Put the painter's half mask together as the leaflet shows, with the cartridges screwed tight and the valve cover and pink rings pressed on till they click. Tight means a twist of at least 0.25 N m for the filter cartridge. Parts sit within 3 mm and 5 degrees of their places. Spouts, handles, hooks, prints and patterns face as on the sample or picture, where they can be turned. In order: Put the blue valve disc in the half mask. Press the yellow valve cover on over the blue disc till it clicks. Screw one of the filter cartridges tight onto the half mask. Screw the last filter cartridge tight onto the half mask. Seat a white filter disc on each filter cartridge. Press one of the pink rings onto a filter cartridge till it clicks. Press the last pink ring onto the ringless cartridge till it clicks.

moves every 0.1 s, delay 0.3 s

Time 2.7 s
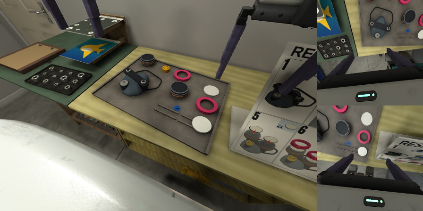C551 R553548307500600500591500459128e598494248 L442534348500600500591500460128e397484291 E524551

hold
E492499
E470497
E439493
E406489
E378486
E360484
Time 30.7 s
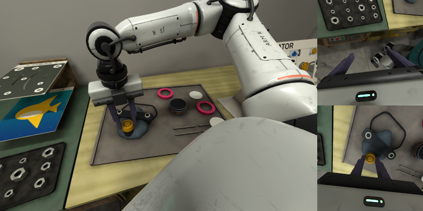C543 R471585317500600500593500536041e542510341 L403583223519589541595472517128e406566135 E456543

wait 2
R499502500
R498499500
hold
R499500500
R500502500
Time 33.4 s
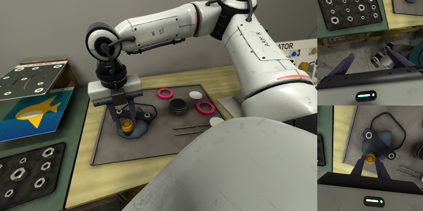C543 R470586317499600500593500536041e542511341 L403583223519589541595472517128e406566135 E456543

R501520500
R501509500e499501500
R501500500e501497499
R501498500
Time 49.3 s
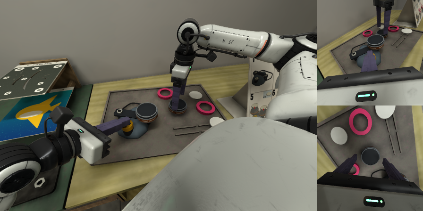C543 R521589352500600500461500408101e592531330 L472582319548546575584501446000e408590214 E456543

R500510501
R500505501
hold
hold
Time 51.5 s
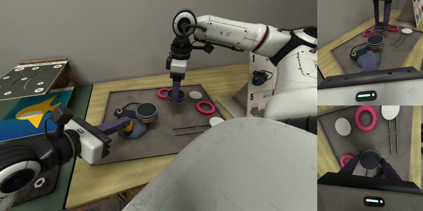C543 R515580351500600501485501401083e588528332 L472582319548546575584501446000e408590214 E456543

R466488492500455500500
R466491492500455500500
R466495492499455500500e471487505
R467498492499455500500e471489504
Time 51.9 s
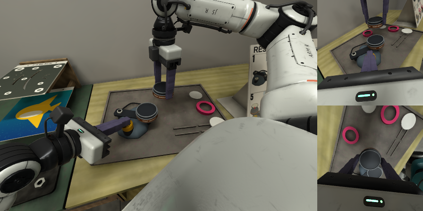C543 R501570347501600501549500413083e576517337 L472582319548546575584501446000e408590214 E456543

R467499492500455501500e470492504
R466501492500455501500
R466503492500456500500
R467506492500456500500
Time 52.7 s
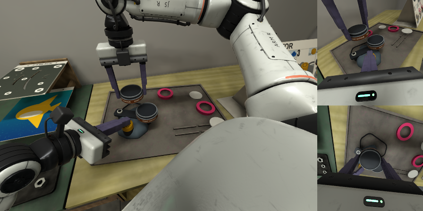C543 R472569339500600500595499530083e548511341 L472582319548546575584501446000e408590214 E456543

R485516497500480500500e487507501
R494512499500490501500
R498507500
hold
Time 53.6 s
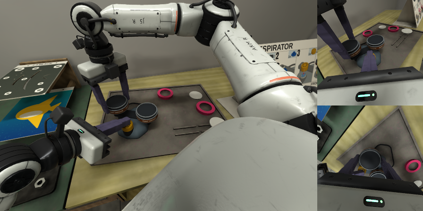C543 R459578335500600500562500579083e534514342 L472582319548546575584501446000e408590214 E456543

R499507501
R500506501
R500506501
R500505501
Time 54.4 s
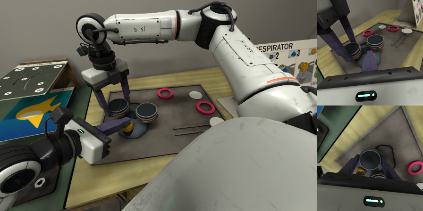C543 R459583336500600500562500579083e534517343 L472582319548546575584501446000e408590214 E456543

R500505501500513499500
R500505501500529500500
R500505501500542500500e499494498
R500505501500550499500
R500505501500555500500
R500505501500556500500
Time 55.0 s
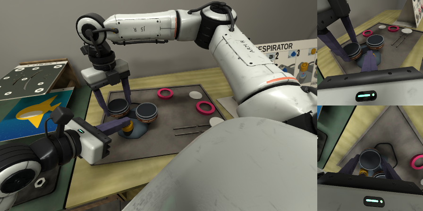C543 R459583336500600500577500564083e534517343 L472582319548546575584501446000e408590214 E456543

R500505501500556500500e498493497
R500505501500556500500e499492497
R500505501500555500500e499492497
R500505501500555500500
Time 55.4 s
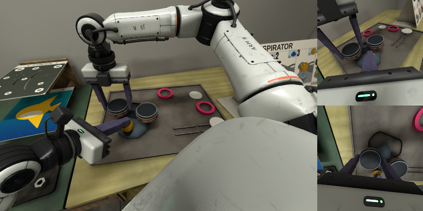C543 R459583336500600500600500491083e534514342 L472582319548546575584501446000e408590214 E456543

R500505501500556500500
R500505501500556500500
R500505501500556500500e498491496
R500505501500556500500e498490495
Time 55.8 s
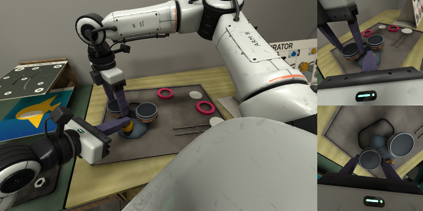C543 R459583336500600500560500420083e534510340 L472582319548546575584501446000e408590214 E456543

R500505501500556500500e498491496
R500505501500555500500e498492496
R500505501500555500500e498491495
R500505501500556500500
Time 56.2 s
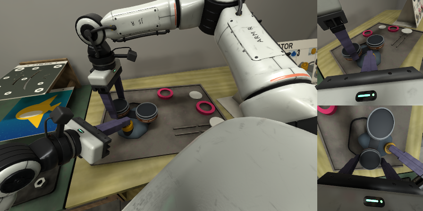C543 R459584336500600500481500402083e533506339 L472582319548546575584501446000e408590214 E456543

R500505501500556500500
R500505501500556500500
R500505501500556500500e499498499
R500505501500554500500
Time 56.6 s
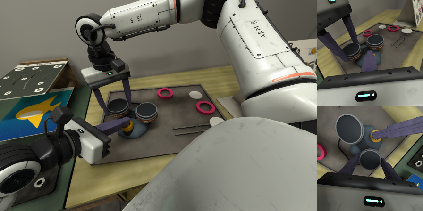C543 R459584336500600500410500457083e533501336 L472582319548546575584501446000e408590214 E456543

R500505501500546500500e499500500
R500505501500536500500e500504502
R500505501500526500500e500502501
R500505501500517500500e499500500
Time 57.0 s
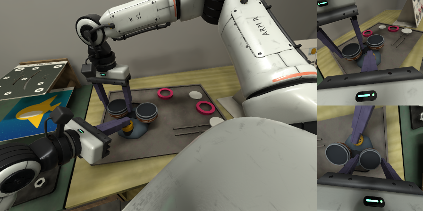C543 R459584336500600500404500527083e532500335 L472582319548547575584501446000e408590214 E456543

R500505501500511500500
R500505501500508500500
hold
hold
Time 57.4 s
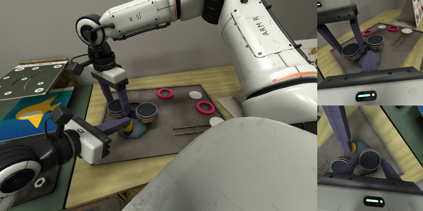C543 R459584336500600500422500562083e532500335 L472582319548546575584501446000e408590214 E456543

R499503501500502500512
R500502501500500500500
R500501501
L498514500
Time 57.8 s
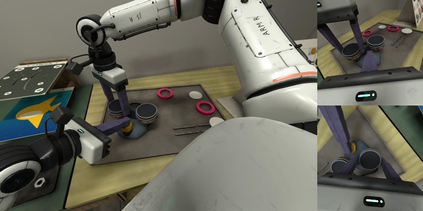C543 R459584336500600500424500565083e532500335 L472582319548547575584501446000e408590214 E456543

L498508500
R499499501 L498500499
R499492500 L497492497496500501500
R500483500 L494485492497499500500e496492505
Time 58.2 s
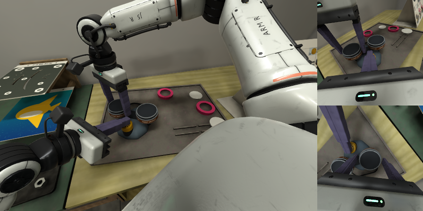C543 R460584336500600500424500565095e533500335 L472582319548547575584501446000e408590214 E456543

R501477499 L486485480495498499500
R504476500 L478492468493497498500
R515483499500504499500 L472497461492495498500
R529491498500507500500 L471499458491495498500
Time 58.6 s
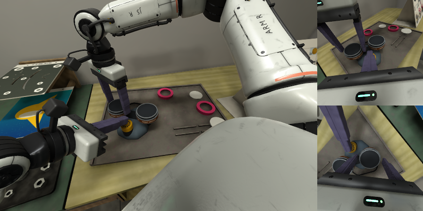C543 R460580336500600500424500565095e534499334 L470579317547550573585499447000e406587215 E456543

R543498497500510500500 L471500458491495498500
R550502497500512500500 L471501458491495498500
R552505496500512499500e552515503 L470502457491495498500
R553506496500512499500e552522502 L470503456491494498500
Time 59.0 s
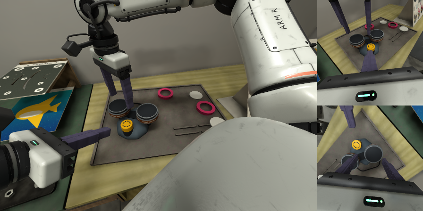C543 R469572335500600500429500570095e547496334 L457576299543558569588490454000e397583200 E456543

R553507497500512499500e552529501 L470504457491494499500
R553507497500513499500e551534498 L470503457491494499500
R553508497500513499500e550540494 L469504457491494498500
R553509497500512499500e548547490 L470504457491494498500
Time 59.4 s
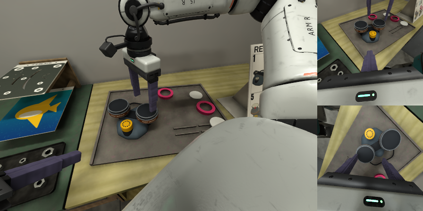C543 R489574333500600500441499581095e564501334 L446576283539565565591483462000e393580186 E456543

R554509497500512499500e544552485 L472504460492494499500e505481453
R553509497500512499500 L474504464493495499500e508481457
R553510497499512498500 L481503473494496499500e507484468
R552511497499512498500e530551470 L487502483496497500500
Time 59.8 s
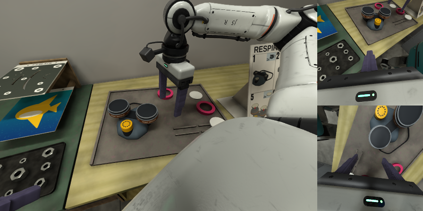C543 R512577332499600500457499590095e587520331 L432578264535572560594476474000e392572164 E456543

R547511498500511499500e527537465 L493502492
R543510498500510498500e527518462
R541510498500510498500e527508458
R543512497500510498500e527505452
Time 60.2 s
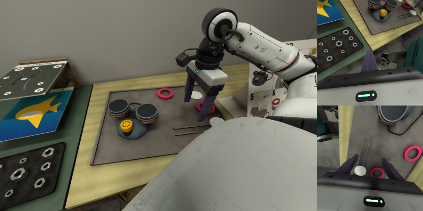C543 R534581330499600500474500597095e603545320 L424579252532576557595474482000e394566150 E456543

R540513497500509499500e521501453
R528511498500506499500e515495464
R515509500500503499500e509492478
R506506501e504493491
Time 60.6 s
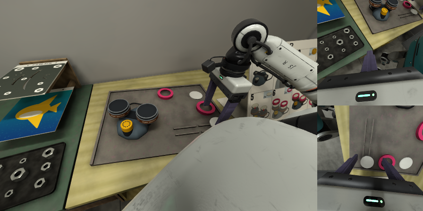C543 R555587329500600500491500600095e617551295 L423579252532576556595474482000e395565149 E456543

Re502494497
hold
hold
R500501499500501500500
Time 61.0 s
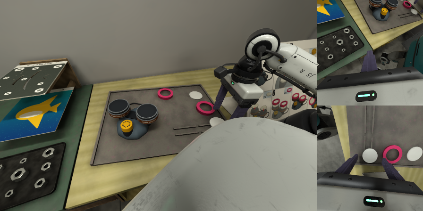C543 R561590329500600500495500600095e619548289 L423579252532576556595474482000e395565149 E456543

hold
R500500500
hold
hold
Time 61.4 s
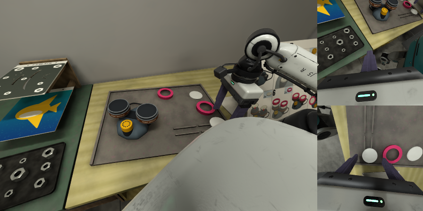C543 R561590328500600500496500600095e619548289 L423579252532576556595474482000e395565149 E456543

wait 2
R500505499500500500486
R500511499e503495493
R500516500e504489491
R500518500e505486489
R500515500e504488491
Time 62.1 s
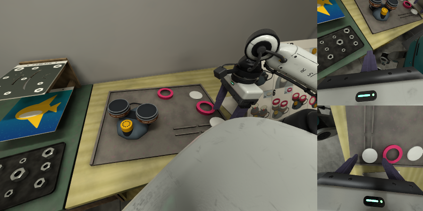C543 R561592328500600500496500600094e620547288 L423579252532576556595474482000e395565149 E456543

R500510500e502491496
R500505500
hold
hold
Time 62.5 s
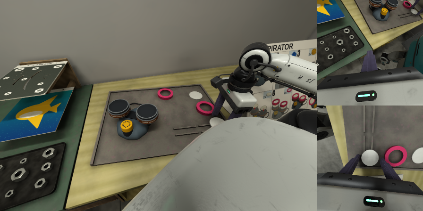C543 R561599328500600500496500600081e621543285 L423580252532576556595474482000e395565149 E456543

hold
R500500500500499500485
hold
hold
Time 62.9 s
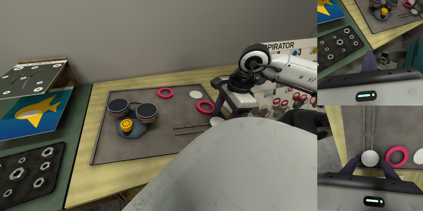C543 R561599328500600500496500600081e621541285 L423578252532576556595474482000e394565150 E456543

hold
hold
hold
hold
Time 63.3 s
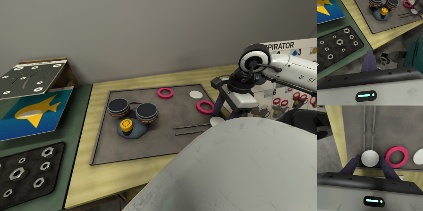C543 R561599328500600500495500600069e621541285 L423578252532576556595474482000e394565150 E456543

hold
R499499500
R497493500
R492485500500498500500e498492510
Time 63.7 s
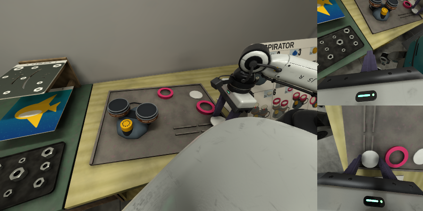C543 R561599328500600500495500600067e621541285 L423578252532576556595474482000e394565150 E456543

R479480500500493500500e494488525
R466478500500489500500
R456478500500487500500
R452478500500485500500 L500500500
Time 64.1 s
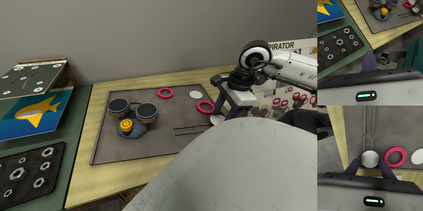C543 R559596328500600500494500600067e621540287 L423579252532576556595474482000e395565149 E456543

R450480500500484500500
R449481500500485500500
R449483500499485501500
R448484500499484501500
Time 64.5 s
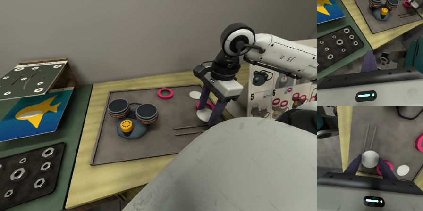C543 R542586328501600500475500597067e611537309 L423579252532576556595474482000e395565149 E456543

R448485500500484501500e445490536
R448487500500484500500
R447490500500483501500e445488523
R448495499500484501500e451485516
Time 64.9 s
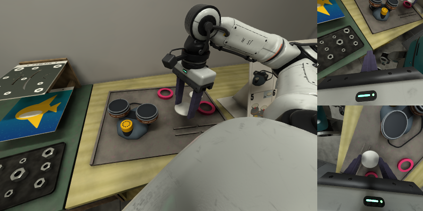C543 R519578328500600500453500588067e590535332 L423579252532576556595474482000e395565149 E456543

R457503500501487501500e462487509
R469510500501490501500
R484512500
R495510501500498501500
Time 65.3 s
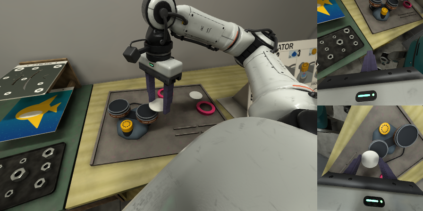C543 R496574328501600499433501574067e566530342 L423579252532576556595474482000e395565149 E456543

R501506500
R501502500
hold
hold
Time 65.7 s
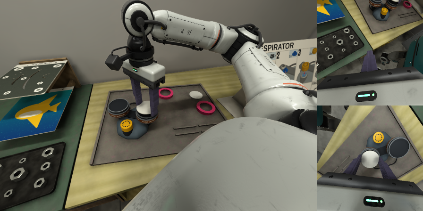C543 R488578328501600500426500567067e559529344 L423579252532576556595474482000e395565149 E456543

R500500500500500500520
hold
hold
hold
hold
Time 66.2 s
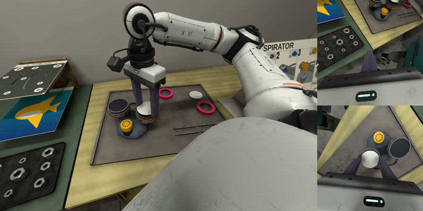C543 R488578328500600500426500567067e559529344 L423579252532576556595474482000e395565149 E456543

hold
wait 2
R500497501
R502491502
R509488507
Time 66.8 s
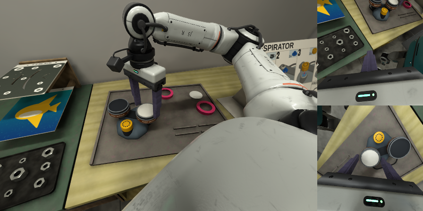C543 R488578328500600500426500567087e559529344 L423579252532576556595474482000e395565149 E456543

R521491517501501499500
R531497525502501498500
R538501531502501498500
R541504533502501498500
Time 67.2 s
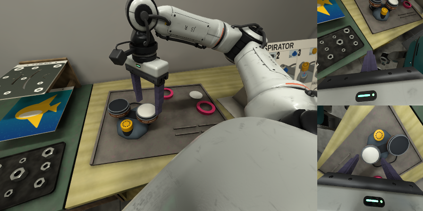C543 R491575331500600501426500567087e561528344 L423579252532576556595474482000e395565149 E456543

R542506534502501498500
R541507534502501498500
R541507534502501498500
R541509533503500497500
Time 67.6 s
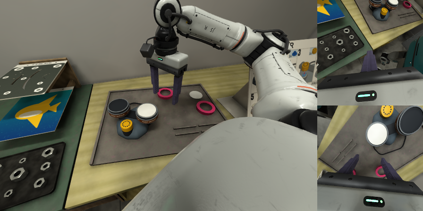C543 R507576344503600503427500569087e575531340 L423579252532576556595474482000e395565149 E456543

R541510533503500497500
R540510533502501498500
R540511533502501498500
R538513532503501498500
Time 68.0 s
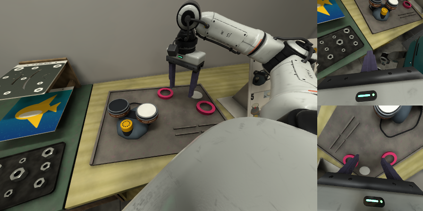C543 R526579359506600506428500569087e588535333 L423579252532576556595474482000e395565149 E456543

R536514530503501498500
R529513524
R518512515501500499500
R509509508
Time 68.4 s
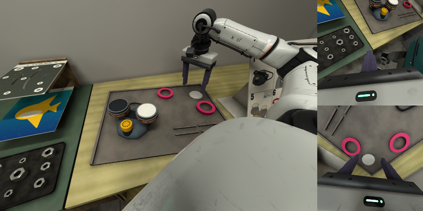C543 R543584373508599509429500570087e596536327 L423579252532576556595474482000e395565149 E456543

R503505503
hold
hold
hold
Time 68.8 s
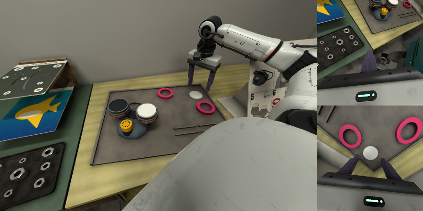C543 R550589379509599510429500570087e599537324 L423579252532576556595474482000e395565149 E456543

R500507500
R500514500
R500520500
R499523500
R499519500
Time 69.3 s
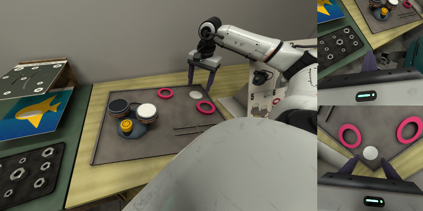C543 R550590379510599510429500570087e599537324 L423579252532576556595474482000e395565149 E456543

R500512500
hold
hold
hold
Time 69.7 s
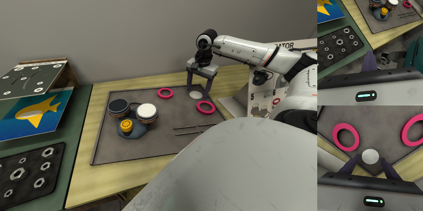C543 R550600379510599510429500570087e600537323 L423579252532576556595474482000e395565149 E456543

R500500500500500500480
hold
hold
hold
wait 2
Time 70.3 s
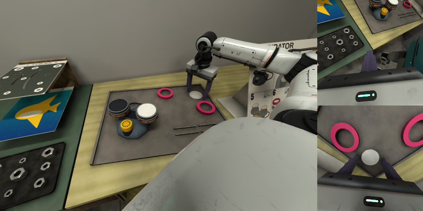C543 R550600379510599510429500570087e600537323 L423579252532576556595474482000e395565149 E456543

hold
hold
R498496499
R497488498
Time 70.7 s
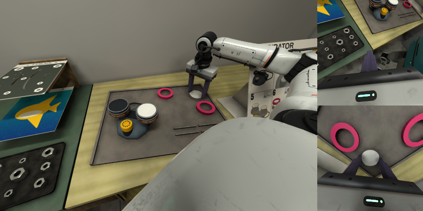C543 R550600379510599510429500570067e600537323 L423579252532576556595474482000e395565149 E456543

R488479495
R475474488
R464474483
R457476480e476495519
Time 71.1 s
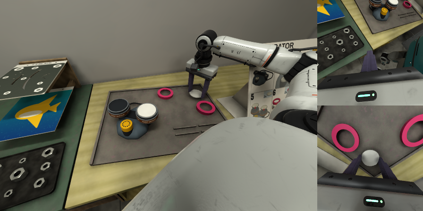C543 R549598379510599510429500570067e600537323 L423579252532576556595474482000e395565149 E456543

R454479478e473491520 Le500498498
R453483477
R453484477
R452486477500500500500
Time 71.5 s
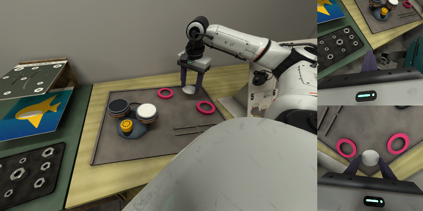C543 R535587372510599510429500570067e593537330 L423579252532576556595474482000e395565149 E456543

R452487477
R452488476
R452489476e457482511
R451490477e458472506
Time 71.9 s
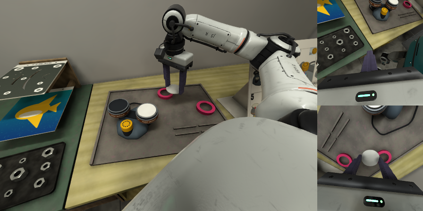C543 R511579361510599511429500570067e573531340 L423579252532576556595474482000e395565149 E456543

R451492477e458470502
R451494476e456475499
R451495476e454477496
R451498477e453484494
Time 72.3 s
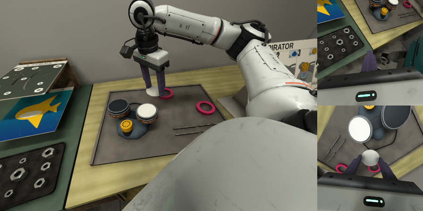C543 R493575352511599511429500570067e559525343 L423579252532576556595474482000e395565149 E456543

R455503479e457492493
R464510483e466499494
R477513489
R491512495
